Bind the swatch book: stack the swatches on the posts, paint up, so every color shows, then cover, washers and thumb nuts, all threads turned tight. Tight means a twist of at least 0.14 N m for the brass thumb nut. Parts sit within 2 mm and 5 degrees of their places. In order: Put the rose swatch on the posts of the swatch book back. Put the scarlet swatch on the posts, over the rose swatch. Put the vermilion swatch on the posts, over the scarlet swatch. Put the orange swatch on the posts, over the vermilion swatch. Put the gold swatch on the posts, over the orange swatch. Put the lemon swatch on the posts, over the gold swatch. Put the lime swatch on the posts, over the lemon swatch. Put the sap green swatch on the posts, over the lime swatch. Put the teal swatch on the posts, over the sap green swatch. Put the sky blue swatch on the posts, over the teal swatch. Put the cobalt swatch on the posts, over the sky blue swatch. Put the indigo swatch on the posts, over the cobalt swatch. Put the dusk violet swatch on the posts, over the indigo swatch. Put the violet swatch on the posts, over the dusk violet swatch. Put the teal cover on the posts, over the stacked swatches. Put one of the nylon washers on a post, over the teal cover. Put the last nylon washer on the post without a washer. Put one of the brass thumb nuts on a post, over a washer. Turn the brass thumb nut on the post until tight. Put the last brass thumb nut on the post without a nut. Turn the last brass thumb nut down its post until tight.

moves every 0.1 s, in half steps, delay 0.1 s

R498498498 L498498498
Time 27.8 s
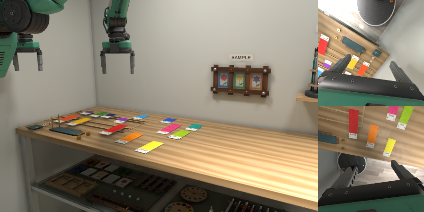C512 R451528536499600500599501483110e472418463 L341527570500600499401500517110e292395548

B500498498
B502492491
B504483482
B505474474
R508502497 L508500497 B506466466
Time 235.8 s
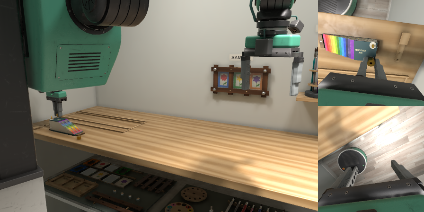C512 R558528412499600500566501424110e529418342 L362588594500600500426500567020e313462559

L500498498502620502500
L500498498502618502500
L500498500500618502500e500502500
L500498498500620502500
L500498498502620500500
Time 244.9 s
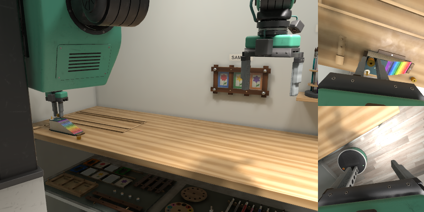C512 R558528412499600500566501424110e529418342 L362588594500600500594500466028e314461561

L498498498500380500500e495506497
L500498498500380500500
L500498498500382498500
L498498498500382498500
L498498498500380498500e495508495
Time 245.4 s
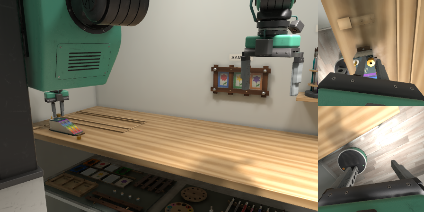C512 R558528412499600500566501424110e529418342 L362588594500600500571500570028e314461560

L500498498500380498500
L500498498500382498500
L500498498500382500500
L500498498500382500500
L500498498500380498500
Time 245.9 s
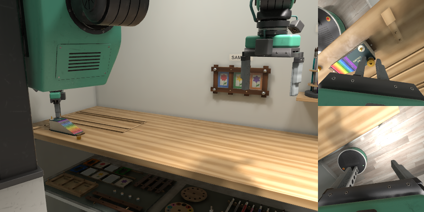C512 R558528412499600500566501424110e529418342 L362588594500600500468500595028e313462560

L500498498500380498500e498506498
L500500498500380498500
L500500498500382498500
L498498498500382498500e495506495
L500498498500382498500
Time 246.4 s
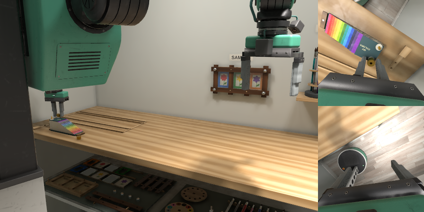C512 R558528412499600500566501424110e529418342 L362589594500600500401500512028e313463559

L499498496500380498500
L500498498500382498500
L500498498500388498485
L500498498500430500500
L500498498500476500500
